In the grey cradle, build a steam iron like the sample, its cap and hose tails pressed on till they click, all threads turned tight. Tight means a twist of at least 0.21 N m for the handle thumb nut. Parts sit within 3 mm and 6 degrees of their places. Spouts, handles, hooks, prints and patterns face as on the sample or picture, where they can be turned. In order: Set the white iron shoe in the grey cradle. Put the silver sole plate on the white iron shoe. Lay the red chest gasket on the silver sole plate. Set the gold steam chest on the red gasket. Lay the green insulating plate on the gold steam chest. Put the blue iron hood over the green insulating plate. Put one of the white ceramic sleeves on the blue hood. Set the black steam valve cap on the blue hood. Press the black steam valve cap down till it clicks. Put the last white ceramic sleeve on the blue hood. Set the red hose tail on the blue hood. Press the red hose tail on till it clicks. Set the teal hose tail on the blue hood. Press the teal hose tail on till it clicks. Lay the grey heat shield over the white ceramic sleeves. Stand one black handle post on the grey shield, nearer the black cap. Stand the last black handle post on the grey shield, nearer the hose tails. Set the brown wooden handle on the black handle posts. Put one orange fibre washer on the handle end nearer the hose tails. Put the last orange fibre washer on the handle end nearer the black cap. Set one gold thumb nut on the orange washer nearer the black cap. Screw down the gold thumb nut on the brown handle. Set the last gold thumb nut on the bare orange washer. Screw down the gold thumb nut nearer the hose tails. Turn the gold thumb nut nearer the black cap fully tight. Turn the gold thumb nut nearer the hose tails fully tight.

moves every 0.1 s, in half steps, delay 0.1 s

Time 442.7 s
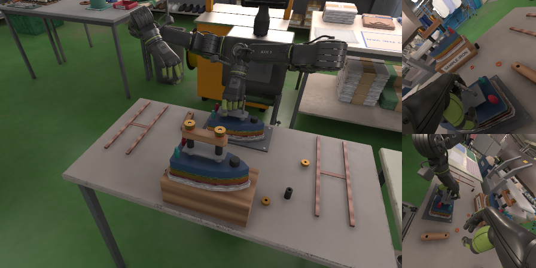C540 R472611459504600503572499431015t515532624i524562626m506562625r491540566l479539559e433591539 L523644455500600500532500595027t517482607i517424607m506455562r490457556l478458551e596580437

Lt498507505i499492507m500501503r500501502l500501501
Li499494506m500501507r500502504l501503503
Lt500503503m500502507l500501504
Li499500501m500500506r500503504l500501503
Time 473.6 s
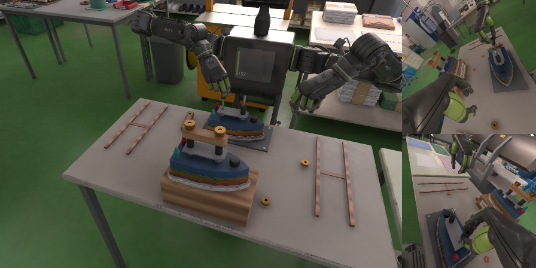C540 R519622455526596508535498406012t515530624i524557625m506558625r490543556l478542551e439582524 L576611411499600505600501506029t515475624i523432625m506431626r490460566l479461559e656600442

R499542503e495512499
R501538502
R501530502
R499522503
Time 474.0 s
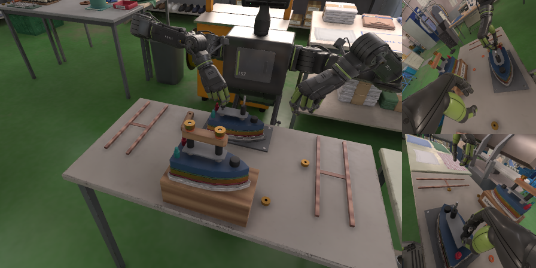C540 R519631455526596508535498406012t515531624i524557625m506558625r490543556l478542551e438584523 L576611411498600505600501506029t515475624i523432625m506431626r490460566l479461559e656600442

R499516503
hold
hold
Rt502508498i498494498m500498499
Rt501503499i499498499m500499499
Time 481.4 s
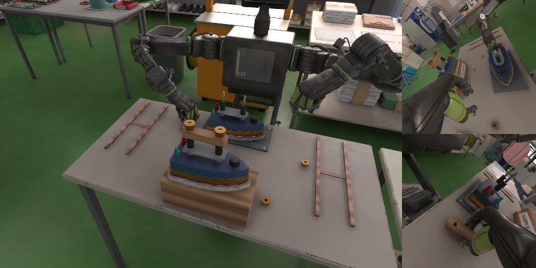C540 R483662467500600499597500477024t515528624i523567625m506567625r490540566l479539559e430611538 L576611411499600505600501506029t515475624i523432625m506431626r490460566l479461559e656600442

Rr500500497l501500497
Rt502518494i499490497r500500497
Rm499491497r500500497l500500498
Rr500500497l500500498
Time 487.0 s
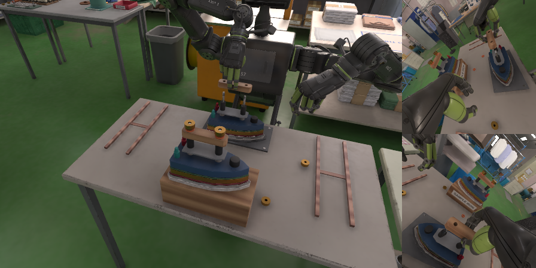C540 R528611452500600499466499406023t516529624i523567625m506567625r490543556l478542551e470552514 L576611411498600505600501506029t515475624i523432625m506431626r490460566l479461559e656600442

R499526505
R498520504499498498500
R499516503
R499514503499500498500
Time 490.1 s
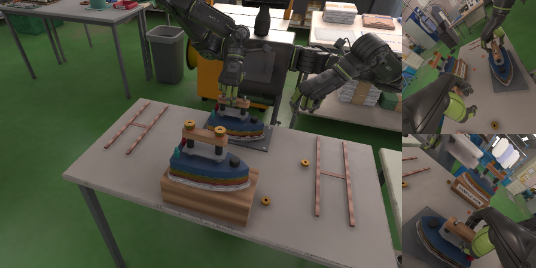C540 R528627452501600498468499405038t515519624i523572625m506571625r490540561l478540556e470555508 L576611411498600505600501506029t515475624i523432625m506431626r490460566l479461559e656600442

Rr500501503l500500502
Ri500501500r500500502
hold
Rl501500501
hold
R498496504l500499501
R498482504
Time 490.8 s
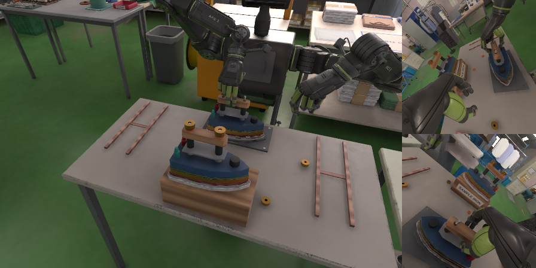C540 R529627453501600498468499405037t515521624i524573625m506573625r490540566l479540559e470555508 L576611411498600505600501506029t515475624i523432625m506431626r490460566l479461559e656600442

R499466503
R498446501
R499434503
R499442503
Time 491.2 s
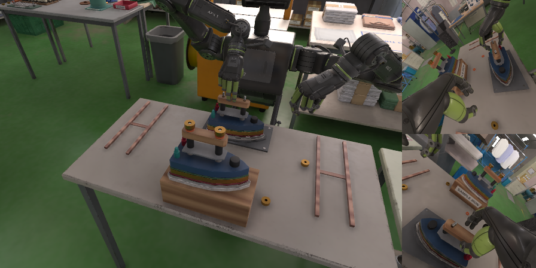C540 R528621453501600498468499405037t515521624i524573625m506573625r490540566l478539560e469554511 L576611411498600505600501506029t515475624i523432625m506431626r490460566l479461559e656600442

R499458503
R498478501
hold
hold
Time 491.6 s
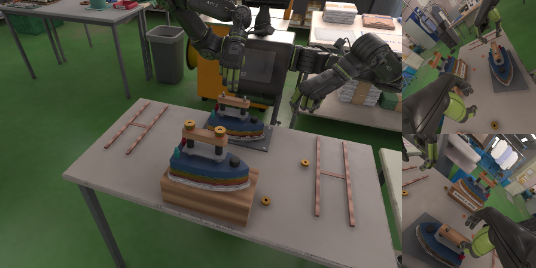C540 R528612453501600498468498405037t515521624i524573625m506573625r490540566l478539560e469553514 L576611411498600505600501506029t515475624i523432625m506431626r490460566l479461559e656600442

hold
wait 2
R498498504t499496501i499505502m500496498
Rt499487502i497515503m499483488
Rt500476500i495525500m499472468
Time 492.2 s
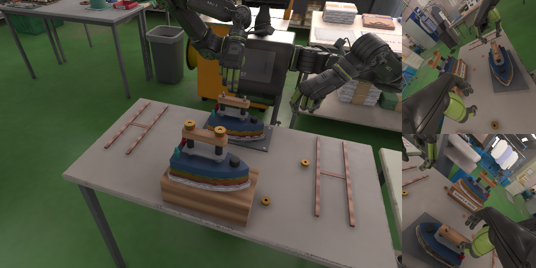C540 R528612453501600498468499405040t515518625i523577626m506570624r490540566l478539560e468553514 L576611411498600505600501506029t515475624i523432625m506431626r490460566l479461559e656600442

R499498503t500473498i494525497m500477459
Rt501480497i494517496m501489465
Rm501497484
Rt500496499m501499494
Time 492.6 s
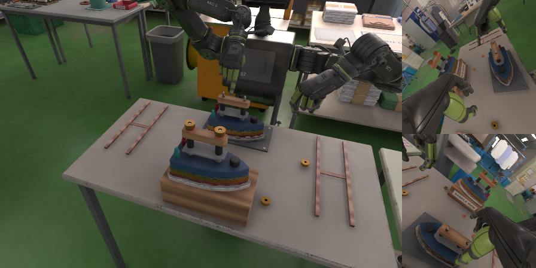C540 R528612453501600498468499405068t515490624i516605624m506543579r490540566l478539560e468553514 L576611411498600505600501506029t515475624i523432625m506431626r490460566l479461559e656600442

Rm500501497
Rm500501497
R497500502t500511501i500495501
R486504499500496500500t500512501i500488501
R472510496500490500500t500513501i500488501e473514509
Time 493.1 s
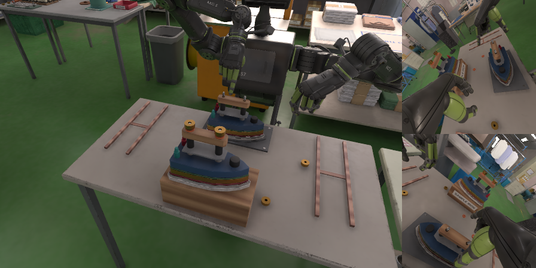C540 R528612453501600498468499405068t515490624i515604624m506544575r490540566l478539560e468553514 L576611411498600505600501506029t515475624i523432625m506431626r490460566l479461559e656600442

R450520490500482500500t500510497i500491499e451530515
R434530483498474501500t500511490i500490489e433548516
R420538477498468501500t501513483i500488483e423566522
R412540477501464502500i501490484
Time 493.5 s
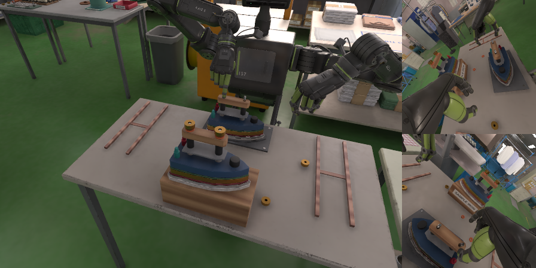C540 R519616450501600498480498402043t515507621i515587623m506544574r490540566l478539560e458559517 L576611411498600505600501506029t515475624i523432625m506431626r490460566l479461559e656600442

R410542476501464502500t501511491i501491492
R409542475500464500500t500502498i500500501
R411548475498464501500t500506498i501496498m500500498r500500498l501501498
R417556477499466503500t500500499i501498498m500500499r500500501l501500500
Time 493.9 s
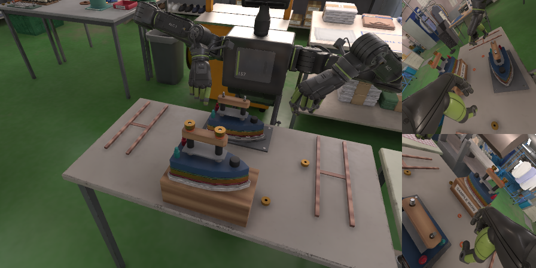C540 R499626444500600499507499400025t517519607i516575609m506544574r490540566l478539560e442576523 L576611411498600505600501506029t515475624i523432625m506431626r490460566l479461559e656600442

R434572483499472503500t500504499i501493497m500500499r500500499l501500499e472554516
R453588488498480501500t500501500i500498500m500500501r500500501l500500501e482546508
R474588495498488501500i500498500
R487578498500494500500t501505499i501495499m500500498r500501498l500501498
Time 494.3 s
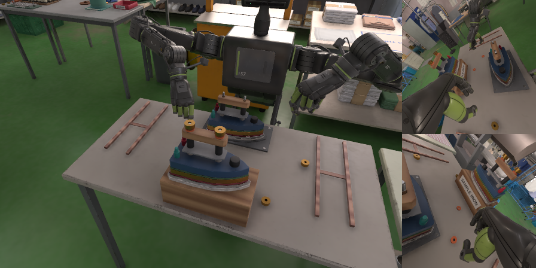C540 R484642440499600499527499404020t516522606i517571607m506544573r490540565l479539559e436589527 L576611411499600505600501506029t515475624i523432625m506431626r490460566l479461559e656600442

R496556500t501500500i500499500m500500501r500500501l500500501
R498534501i499502501m500500501r500500501l500500501
R501516502t500498501
R501508502i500502501
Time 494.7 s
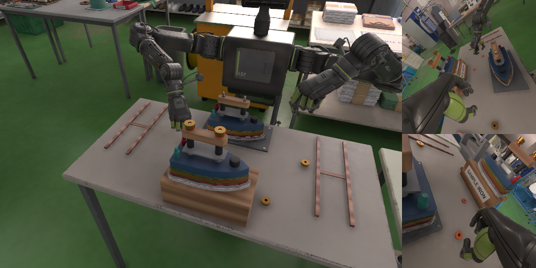C540 R482655439499600499530499404018t517523606i517569607m506543574r490540566l479539559e434595526 L576611411499600505600501506029t515475624i523432625m506431626r490460566l479461559e656600442

hold
R501498502
hold
hold
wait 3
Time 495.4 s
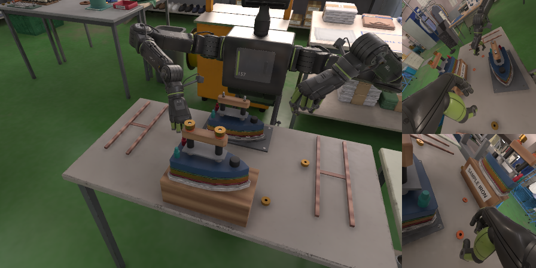C540 R483656439499600499529499404020t517522607i517572608m506544574r490540566l479539560e434595525 L576611411499600505600501506029t515475624i523432625m506431626r490460566l479461559e656600442

R503498501
hold
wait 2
R501512502
R501528502
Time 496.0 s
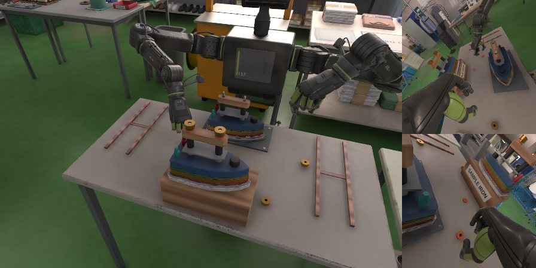C540 R483656439499600499529499404020t517522607i517572608m506544574r490540566l479539560e434595525 L576611411499600505600501506029t515475624i523432625m506431626r490460566l479461559e656600442

R501536502498498501500e501508490
R500536500
R501532502
R501526502
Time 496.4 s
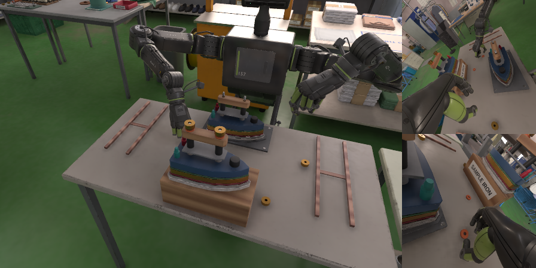C540 R483663439499600498530499405020t517522607i517572608m506544574r490540566l479539560e434597524 L576611411499600505600501506029t515475624i523432625m506431626r490460566l479461559e656600442

R501514502500500500500
R501506502
hold
hold
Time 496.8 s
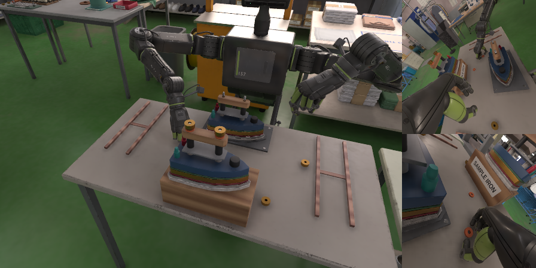C540 R483667439499600498530499405020t517522607i517571608m506544574r490540566l479539560e434599523 L576611411499600505600501506029t515475624i523432625m506431626r490460566l479461559e656600442

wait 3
Rt500505500i500495500
hold
Ri500495500
Ri500495500
Rt500501500
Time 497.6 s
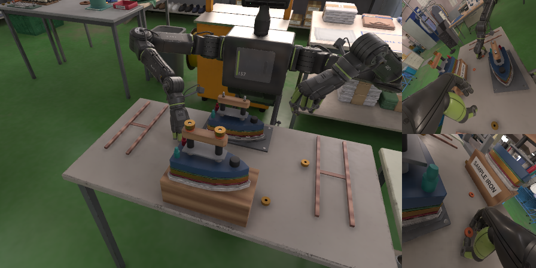C540 R483667439499600498530499405013t517527607i517567607m506544574r490540566l479539560e434599523 L576611411499600505600501506029t515475624i523432625m506431626r490460566l479461559e656600442

Rt501502500i501495500
R498500501t501503500i501495500
Rt500504500
Rt500501499i500499499m500500499r500500499l500500499
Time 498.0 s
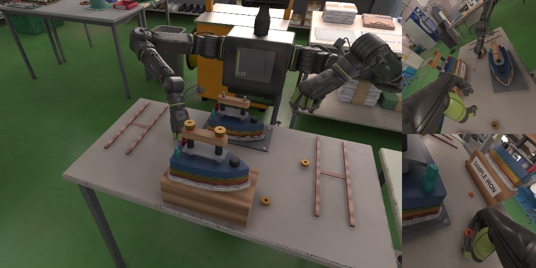C540 R483667439499600498530499405009t518528607i518562608m506543574r490540566l479539560e434599523 L576611411499600505600501506029t515475624i523432625m506431626r490460566l479461559e656600442

Rt500503498i500497498m500500497r500500497l500500497
Rl501500497
Rt500504499i500496499m500500497r500500497
Ri501495499m500500497r500500497l501501498
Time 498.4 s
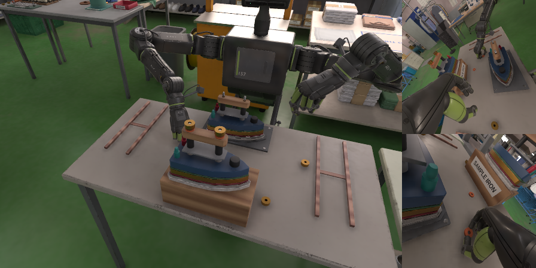C540 R483667439499600498530499405008t518529607i518563607m506544572r490540564l479539557e434599523 L576611411499600505600501506029t515475624i523432625m506431626r490460566l479461559e656600442

R501500502
Rt500503498m500500497r500500497l500500498
R501494502m500500497r500500497l500500498
R499486503
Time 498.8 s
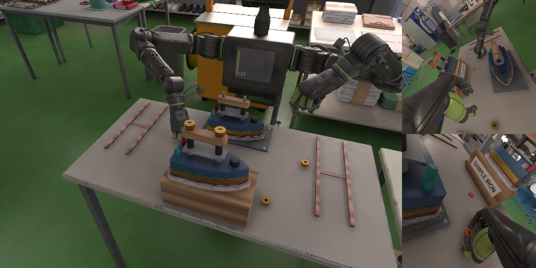C540 R483667439499600498530499405008t518529607i518562608m506544569r490540561l479540555e434599523 L576611411499600505600501506029t515475624i523432625m506431626r490460566l479461559e656600442

R499478503m500500497r500501498l500501498
R501474502
R501474502
R501476502i501495497m500501499r499501499
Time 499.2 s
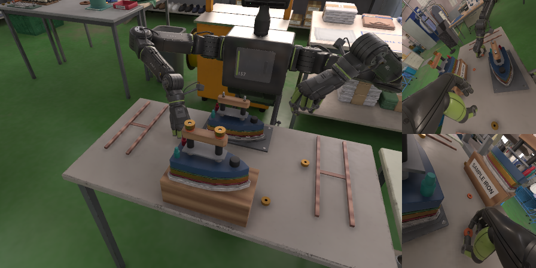C540 R483664439499600498530499405008t518530607i518563609m506544565r490541558l479541553e434598524 L576611411499600505600501506029t515475624i523432625m506431626r490460566l479461559e656600442

R501476502500498500500
R502476503
R504478502
R506478503500498500500
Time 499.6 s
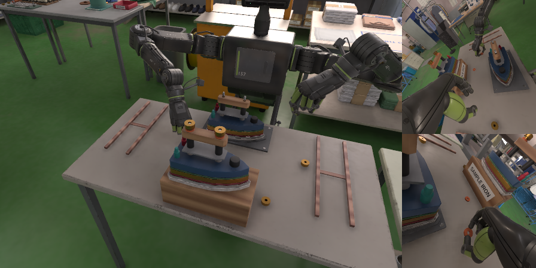C540 R483659439499600498531499405009t518530607i518563608m506545564r490542557l478541552e434596525 L576611411499600505600501506029t515475624i523432625m506431626r490460566l479461559e656600442

R506476503500496500500e502486503
R506476506500496500500
R511468507500492500500
R520458511500488500500
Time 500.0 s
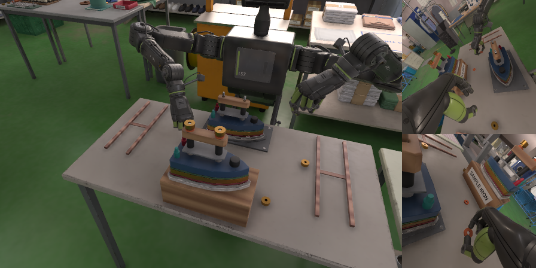C540 R484654439499600498533499406009t518530607i518563608m506545564r490542557l478541552e434594525 L576611411499600505600501506029t515475624i523432625m506431626r490460566l479461559e656600442

R534444515501482502500
R548434523501472502500
R557428527501466502500
R558426528502464499500e513470490
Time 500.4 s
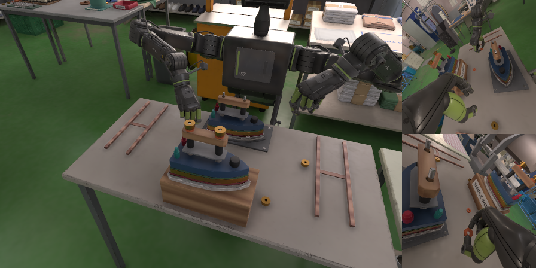C540 R491643443498600498546499411009t518530607i518563608m506545564r490542557l478541552e435591525 L576611411499600505600501506029t515475624i523432625m506431626r490460566l479461559e656600442

R560424527502464499500
R560424527503464501500
R561426529503466501500
R560424527500466500500
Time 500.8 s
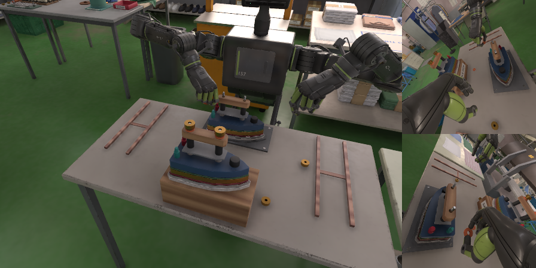C540 R504627448498600499568501427009t518530607i518563608m506545564r490542557l478541552e439584522 L576611411499600505600501506029t515475624i523432625m506431626r490460566l479461559e656600442

R556434528500466500500e524470477
R547452526503470501500
R534478519503480501500
R518504510500490500500
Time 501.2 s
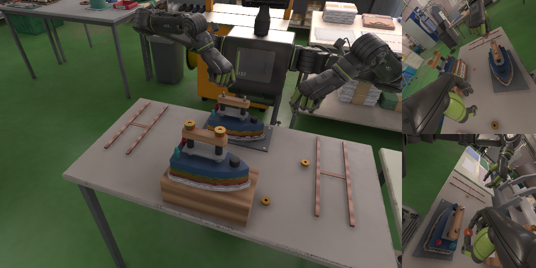C540 R516614454497600499584502446009t518530607i518563608m506545564r490542557l478541552e443578517 L576611411499600505600501506029t515475624i523432625m506431626r490460566l479461559e656600442

R505516504
R499512503
hold
hold
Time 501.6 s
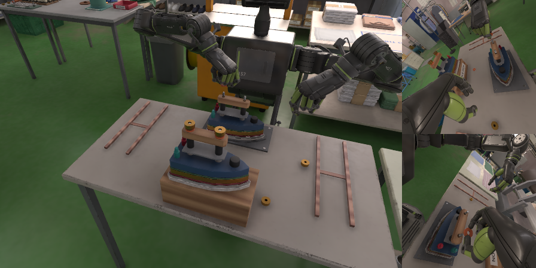C540 R519616455497600499586502450009t518530607i518563608m506545564r490542557l478541552e444579516 L576611411499600505600501506029t515475624i523432625m506431626r490460566l479461559e656600442

hold
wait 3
R501508502503500501500
R501518502505500501500
R501524502506500503500
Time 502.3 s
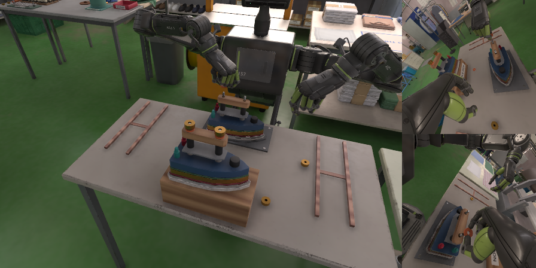C540 R519617455497600501586503449009t518530607i518563608m506545564r490542557l478541552e444579515 L576611411498600505600501506029t515475624i523432625m506431626r490460566l479461559e656600442

R499522503505500504500
R499518503
R500514504
R499512503
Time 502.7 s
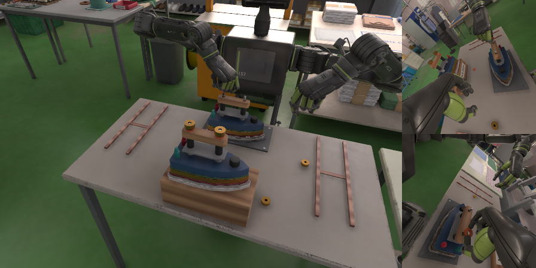C540 R519622455495600504586507450009t518530607i518563608m506545564r490542557l478541552e444580513 L576611411498600505600501506029t515475624i523432625m506431626r490460566l479461559e656600442

R499510503
hold
R501500502
hold
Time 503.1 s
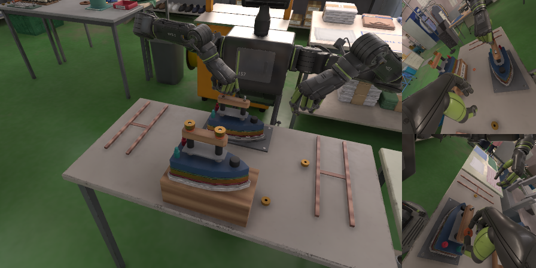C540 R519624455495600504586507449009t518530607i518563608m506545564r490542557l478541552e444581513 L576611411498600505600501506029t515475624i523432625m506431626r490460566l479461559e656600442

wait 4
R499506503
R499512503
R498514501
R499510503e501498502
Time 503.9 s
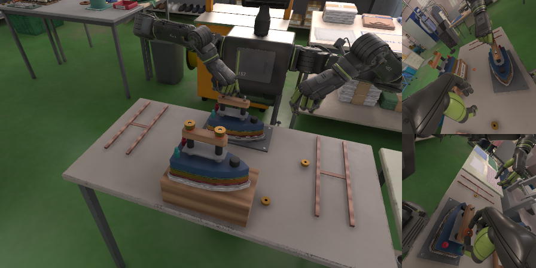C540 R519625455495600504586506450009t518530607i518563608m506545564r490542557l478541552e443582513 L576611411498600505600501506029t515475624i523432625m506431626r490460566l479461559e656600442

R499506503
hold
hold
hold
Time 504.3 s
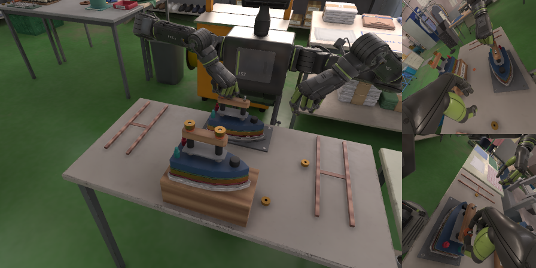C540 R519627455495600504586507450009t518530607i518563608m506545564r490542557l478541552e443582513 L576611411498600505600501506029t515475624i523432625m506431626r490460566l479461559e656600442

Rt500501500i500497499
Rt499500500i500499500
Rt500498500i500502500
Rt500495500i500505500
